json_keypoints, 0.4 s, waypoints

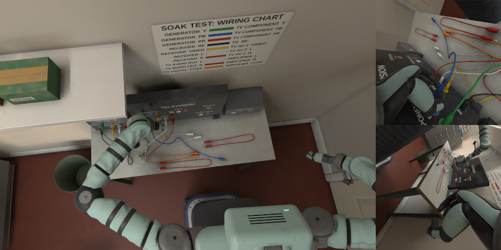R 344 -405 124, 39 -12 -91, 29 96 0, 8, tips 15 24 90, 15 54 92, 5 36 62. L 541 293 155, 37 35 -86, -2 93 36, 1, tips 14 -29 90, 17 -48 92, 6 -37 53. Base. Camera 224 171 1218, 28 -3 -96, -11 -99 0
{"right": {"points": [296.9, -390.6, 233.8, 339.8, -418.1, 124.3, 348.0, -391.2, 124.3], "thumb": [14.8, 24.4, 90.2], "index": [14.8, 54.3, 91.6], "middle": [5.4, 36.1, 62.2]}, "left": {"points": [497.1, 251.0, 258.2, 540.7, 302.3, 158.4, 541.2, 282.8, 150.7], "thumb": [14.2, -29.3, 89.9], "index": [16.9, -48.2, 91.7], "middle": [5.7, -37.4, 52.7]}, "base": [0.0, 0.0, 0.000]}

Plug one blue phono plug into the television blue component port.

{"right": {"points": [297.1, -390.8, 233.8, 339.9, -418.2, 124.2, 348.2, -391.1, 124.3], "thumb": [14.7, 24.3, 90.2], "index": [14.8, 54.3, 91.1], "middle": [5.4, 36.1, 62.3]}, "left": {"points": [516.7, 260.1, 246.1, 560.7, 310.9, 146.1, 560.4, 291.9, 138.5], "thumb": [15.1, -36.2, 86.8], "index": [16.8, -41.1, 88.0], "middle": [5.7, -37.5, 52.6]}, "base": [0.0, -0.2, 0.000]}
